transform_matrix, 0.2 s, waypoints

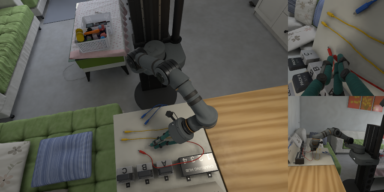R 622 -106 808, 8 -72 -69, -89 26 -37, 14. Base. Camera 790 -115 1582, -50 0 -86, 15 99 -9
matrix: -0.446 -0.891 0.080 0.622 -0.643 0.257 -0.722 -0.106 0.623 -0.373 -0.688 0.808; gripper: 0.014
base: 0.000 0.000 0.000

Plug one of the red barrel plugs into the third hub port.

matrix: -0.285 -0.929 0.234 0.625 -0.726 0.050 -0.686 -0.080 0.626 -0.366 -0.689 0.810; gripper: 0.000
